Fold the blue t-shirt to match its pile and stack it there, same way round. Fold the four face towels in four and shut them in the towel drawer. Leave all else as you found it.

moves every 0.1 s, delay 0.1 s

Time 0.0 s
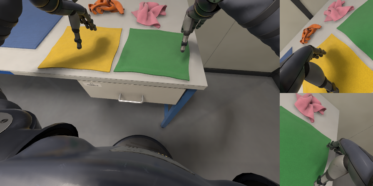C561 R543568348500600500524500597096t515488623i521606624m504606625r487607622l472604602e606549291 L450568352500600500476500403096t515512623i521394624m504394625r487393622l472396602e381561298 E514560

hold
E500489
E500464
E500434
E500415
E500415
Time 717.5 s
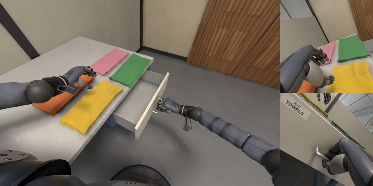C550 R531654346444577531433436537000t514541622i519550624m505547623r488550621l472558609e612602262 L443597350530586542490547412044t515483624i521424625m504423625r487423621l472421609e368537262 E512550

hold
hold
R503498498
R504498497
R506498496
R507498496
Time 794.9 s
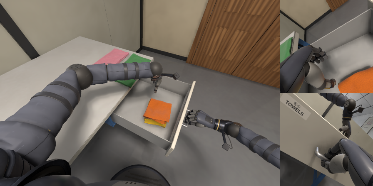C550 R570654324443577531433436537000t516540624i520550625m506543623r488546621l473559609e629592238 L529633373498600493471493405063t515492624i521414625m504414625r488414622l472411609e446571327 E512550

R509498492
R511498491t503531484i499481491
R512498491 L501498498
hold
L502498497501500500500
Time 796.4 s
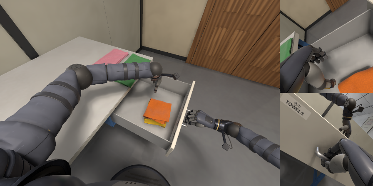C550 R569654325444577531433436537000t516542624i521551626m506544623r488547622l473559609e629592238 L529632374498600493471493405063t515492624i521414625m504414625r488414622l472411609e445571327 E512550

Rr500498499
hold
hold
R498497498 L500500499
R498498496 L501500498 B501500500
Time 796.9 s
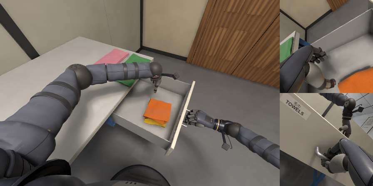C550 R569654325444577531433436537000t517542624i521551626m506544623r488548621l473559609e628593238 L528632374498600493472493404063t515492624i521414625m504414625r488414622l472411609e445571328 E512550

R498498495 L500499496 B503500500
R497498493 L499499494 B505500500
R497498491 L497499493 B507500500
R496498489 L497500491 B508500499
R496498487 L498500490500501500500 B510500499
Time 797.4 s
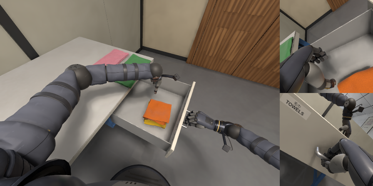C550 R569654323444577531433436537000t517542624i521551626m506544623r488548621l473559609e629592237 L528632371498600493471493404063t515492624i521414625m504414625r488414622l472411609e445571327 E512550

R496498485 L498499488 B512500499
R496498484 L496499486 B513500500
R496498483 L496500485 B514500500
R495497482 L496499484 B515500500
R495498482 L496499484e494498500 B515500499
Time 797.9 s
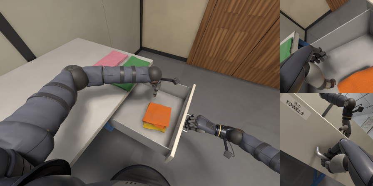C550 R568654316444577531433436537000t516542624i521552626m506544623r488548622l473559609e631590232 L527633365498600494471493405063t515492624i521414625m504414625r488414622l472411609e441572327 E512550

R495498481 L496500484e494498500 B516500499
R495498481 L496499483e496499500 B516500500
R495498481 L496499484 B516500500
R496497481 L496499485 B515500500
R496498482 L497499485 B514500500
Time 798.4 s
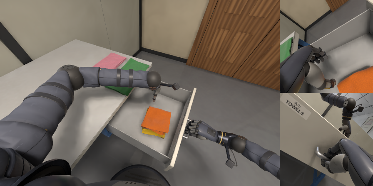C550 R566654308444577531433436537000t516542624i521552626m506544623r488548622l473559609e632588226 L525632356498600494471493405063t515492624i521414625m504414625r488414622l472411609e438571327 E512550

R496498483 L497499485 B513500500
R496498484t504531484i498480491r500499499 L497499487 B512500499
R496498486 L497500489 B511500499
R497498487 L498499490 B510500500
R497497489 L498499491 B508500500
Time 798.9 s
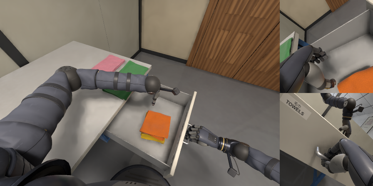C550 R564654301444577531433436537000t516542624i520552626m506544623r487549621l473559609e633586222 L524632349498600493471493405063t515492624i521414625m504414625r488414622l472411609e436572326 E512550

R498497491 L498499494 B506500500
R498498493 L499499495 B504500500
hold
hold
R500499499 L502500498499500500500
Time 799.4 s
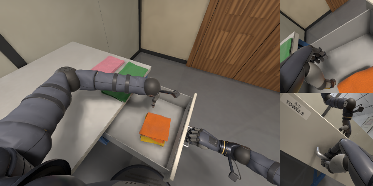C550 R564654298444577531433436537000t516542624i520552626m506544623r487549621l472559609e634585220 L523632347498600493471493405063t515492624i521414625m504414625r488414622l472411609e435573326 E512550

L504501496497500501500
L506502494495500502500
Rr500499500 L508503494493500502500t500499500i500501500m500501500r500501500l500501500
L511504492491500502500
L513505490489500503500t500498500m501500500r500502500l500502500
